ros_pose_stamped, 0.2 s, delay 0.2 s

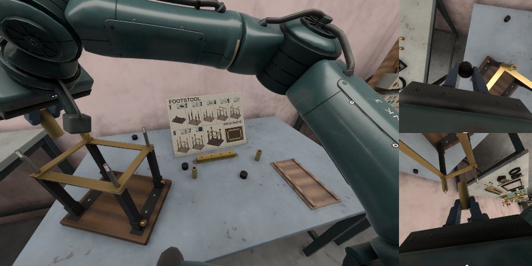R 401 239 386, 41 64 -65, -85 53 0, 21. L 513 433 357, 34 15 -93, 2 -99 -16, 31. Base. Head -10 34. Camera 117 -15 502, 82 -14 -56, -17 -98 0
right_pose: {position: {x: 0.4007, y: 0.2395, z: 0.3858}, orientation: {x: -0.438, y: 0.795, z: 0.203, w: 0.367}}
right_gripper: {position: 0.0210}
left_pose: {position: {x: 0.5134, y: 0.4333, z: 0.3573}, orientation: {x: -0.982, y: 0.001, z: -0.172, w: 0.079}}
left_gripper: {position: 0.0306}
base: {forward: 0.0000, left: 0.0000, turn_left: 0.000}
head: {pan: -0.175, tilt: 0.594}

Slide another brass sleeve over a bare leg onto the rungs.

right_pose: {position: {x: 0.4002, y: 0.2392, z: 0.3864}, orientation: {x: -0.438, y: 0.795, z: 0.204, w: 0.368}}
right_gripper: {position: 0.0001}
left_pose: {position: {x: 0.5132, y: 0.4329, z: 0.3574}, orientation: {x: -0.982, y: 0.001, z: -0.172, w: 0.080}}
left_gripper: {position: 0.0014}
base: {forward: 0.0307, left: 0.0493, turn_left: 0.095}
head: {pan: -0.173, tilt: 0.595}
